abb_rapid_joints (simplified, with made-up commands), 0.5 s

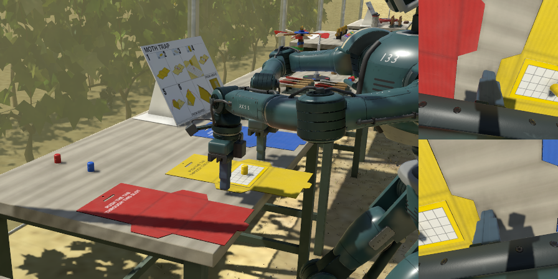R joints 75 57 -87 127 -102 88 -80, 348 -203 12, -1 0 -100, -49 -87 1, 0. L joints 86 18 -94 85 87 -84 38, 483 35 25, 0 -1 -100, -49 -87 1, 0. Torso joints 311. Base. Camera 642 1180 503, -10 -95 -30, -100 10 2
T_ROB_R: MoveAbsJ [74.8,56.6,-86.7,126.7,-101.6,88.0,-80.3], v10, fine, tool0;
T_ROB_R: g_MoveTo 0.0;
T_ROB_L: MoveAbsJ [86.3,17.8,-94.4,84.9,87.4,-83.7,38.2], v10, fine, tool0;
T_ROB_L: g_MoveTo 0.0;
Set_torso [310.9];
Set_base [0.0,0.0,0.0];

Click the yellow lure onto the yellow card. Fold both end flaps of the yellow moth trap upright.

T_ROB_R: MoveAbsJ [74.4,56.5,-86.9,126.4,-102.1,87.7,-80.4], v10, fine, tool0;
T_ROB_L: MoveAbsJ [84.7,17.6,-95.1,84.2,85.9,-82.4,37.9], v30, fine, tool0;
Set_base [0.1,-0.3,0.0];
